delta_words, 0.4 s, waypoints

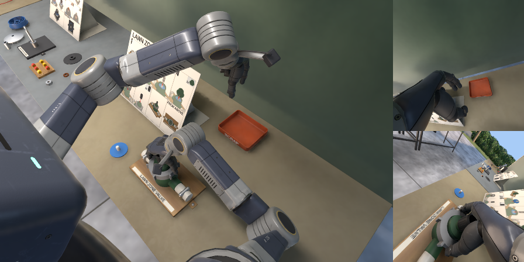R -143 733 448, 1 100 0, -82 1 58, 89, tips 15 -5 124, 21 99 125, 4 99 125, -13 95 122, -28 92 108. L 85 469 523, 0 100 0, -41 0 -91, 46, tips 15 -17 124, 24 -77 125, 7 -78 125, -10 -40 67, -21 -39 60. Base. Camera 831, -3 78 62, 100 4 0

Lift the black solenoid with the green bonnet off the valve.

R up 6 away 1 ccw 16 tipleft 1 close 15t501535500i500479502m500488500r501499500l500501500 L left 1 open 1t500500500i500500500m500500500r500500500l501500500 B500500500
